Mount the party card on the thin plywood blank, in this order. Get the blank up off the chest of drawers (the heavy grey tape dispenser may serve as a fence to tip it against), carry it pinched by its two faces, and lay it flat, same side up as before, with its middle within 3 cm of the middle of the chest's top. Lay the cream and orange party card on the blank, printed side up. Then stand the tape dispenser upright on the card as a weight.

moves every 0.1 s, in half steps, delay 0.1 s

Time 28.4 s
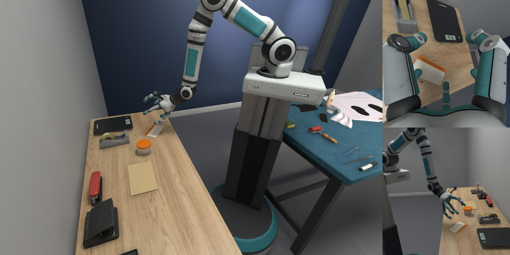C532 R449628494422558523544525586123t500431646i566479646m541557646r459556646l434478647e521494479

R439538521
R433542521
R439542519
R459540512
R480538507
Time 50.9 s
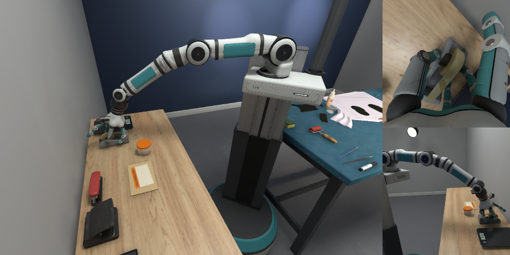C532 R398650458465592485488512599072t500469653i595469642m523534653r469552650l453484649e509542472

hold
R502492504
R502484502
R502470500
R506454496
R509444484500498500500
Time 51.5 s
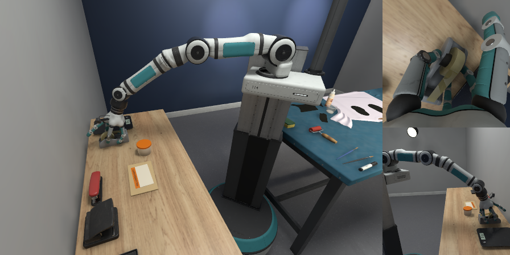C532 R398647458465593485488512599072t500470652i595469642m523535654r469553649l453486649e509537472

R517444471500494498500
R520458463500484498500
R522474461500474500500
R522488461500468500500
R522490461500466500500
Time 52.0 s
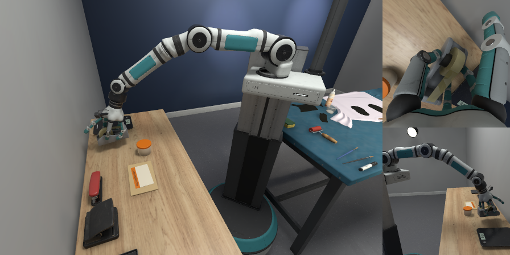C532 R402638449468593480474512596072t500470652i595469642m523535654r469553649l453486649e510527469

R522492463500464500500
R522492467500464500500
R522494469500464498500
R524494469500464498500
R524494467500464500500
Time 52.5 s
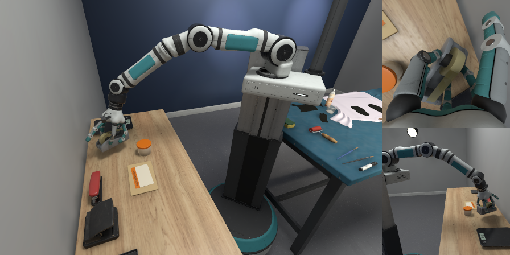C532 R407637439477593471444512582072t500470652i595469642m523535654r469553649l454486649e510528467

R524494467500464500500
R524494469500464500500
R523494471500464500500
R525494473500464500500
R525494475500464500500
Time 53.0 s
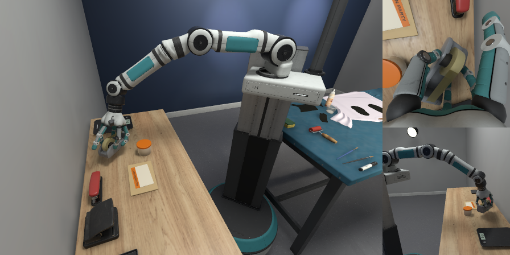C532 R413638430488593464419512558072t500470652i595469642m523535654r469553649l454486649e510531464

R525492475500466500500
R525492475500466500500
R525494475502464500500
R527496475502464500500
R529494472500464500500
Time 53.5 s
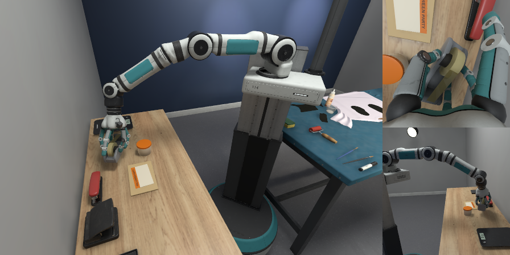C532 R419638422501593463405512528072t500471652i595469642m523535654r469553649l454486649e510536461

R533492470500464500500
R535494470500464500500
R538494468500466502500
R546494464500474502500
R556492459500480500500
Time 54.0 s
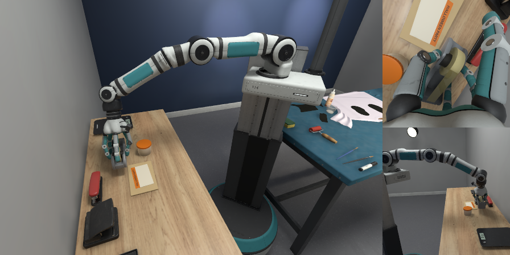C532 R428638413512593465401512496072t500471652i595469642m523535654r469553649l454486649e511534456

R570492454
R576492454
R576492462
R569494472
R549494483
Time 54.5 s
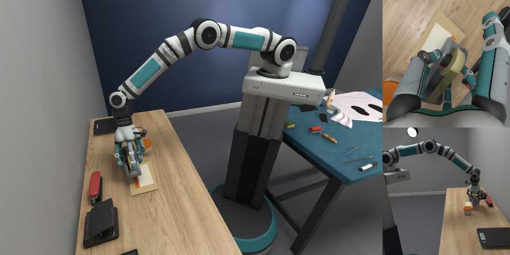C532 R447638402515593465401512490072t500471652i595469642m523535654r469553649l454486649e516517449

R530494492500498500500
hold
hold
hold
hold
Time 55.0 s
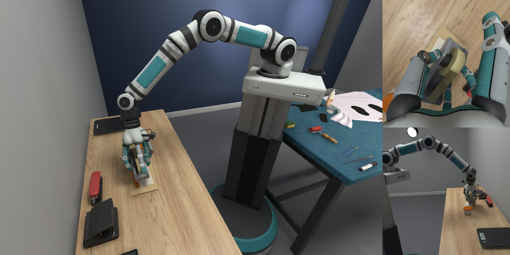C532 R452638400515593465401512489072t500471652i595469642m523535654r469553649l454486649e517515448

R506504504
R508516504
R510528503
R508532504
R508528506
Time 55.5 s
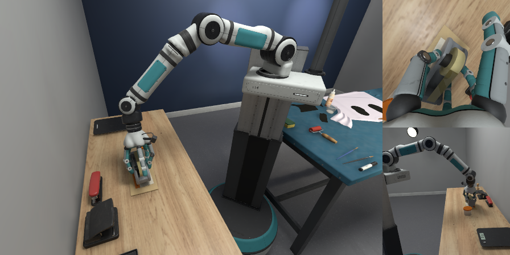C532 R453644400516593465401512489072t500471652i595469642m523535654r469553649l454486649e516519447

R504518504
R504508502
R504502502
hold
R502498502502500502500
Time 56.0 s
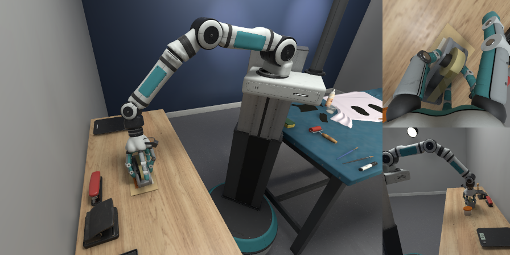C532 R453648400515592465401512489072t500471652i595469642m523535654r469553649l454486649e515521447

hold
hold
Rt500504497m505507500r494508500l490497500
Rt500489497m508511500r492508500l481494500
Rt500489497m506506498r487510499l481493500
Rt500489496m506506497r486510497l481493498
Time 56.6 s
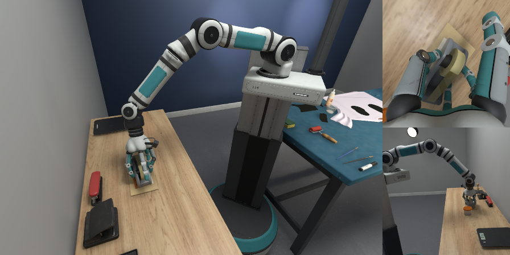C532 R453648400515593466401511489085t500467650i595469642m527541654r464559650l443483649e516521447

R504500500500500500500t500485497m506506497r490508498l484494498
Rt500485498m506506497r493506499l487495498
Rt500489499m504503497r495505499
Rt500497499r496504499
Rt500501500m500499497
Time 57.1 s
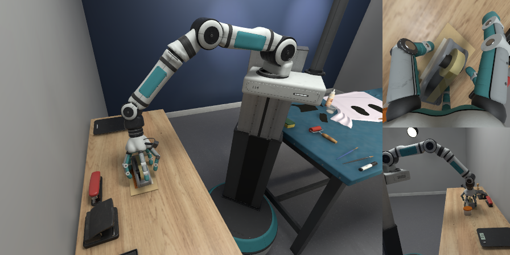C532 R453648400515593466401511489115t500447647i595469642m534547649r450570647l423475647e515521447

hold
Rr499500500
hold
Rt500501500
R502492502
R502482502
R500466500
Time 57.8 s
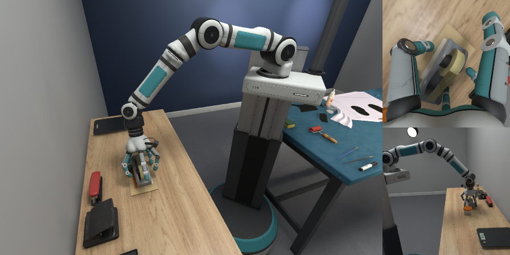C532 R453647400515593466401511489114t500449647i595469642m534546647r448571647l422475647e516520447

R500454498
R500446498
R500442500
R504440504
R516442509
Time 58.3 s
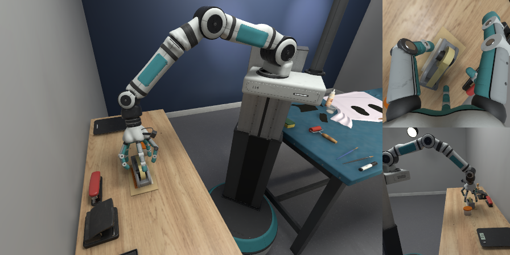C532 R453633400514593466401511489114t500449647i595469642m534546647r448571647l422475647e518510448

R535444516
R549448523
R555452527
R553458527
R541468520
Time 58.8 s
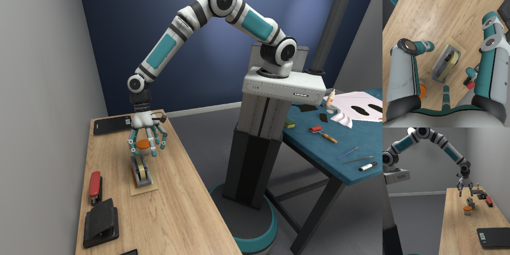C532 R464620406514593465401511489114t500449647i595469642m534546647r448571647l422475647e526492452

R525480513
R512492505
hold
R504498502
hold
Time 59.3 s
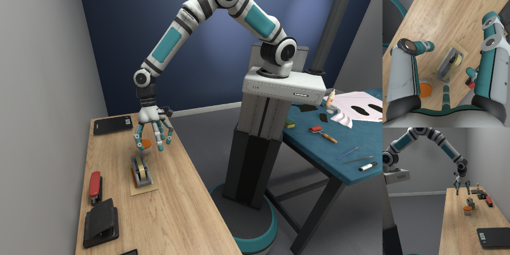C532 R467618407515593466401511489114t500449647i595469642m534546647r448571647l422475647e528489453

hold
hold
hold
hold
hold
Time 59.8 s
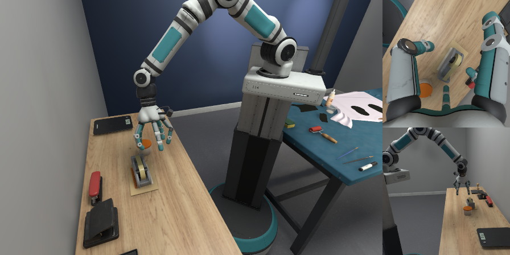C532 R467618408515593466401511489114t500449647i595469642m534546647r448571647l422475647e528489453

hold
hold
hold
hold
hold
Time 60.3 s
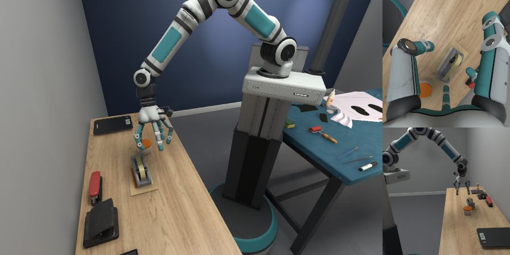C532 R467618408515593466401511489114t500449647i595469642m534546647r448571647l422475647e528489453

done
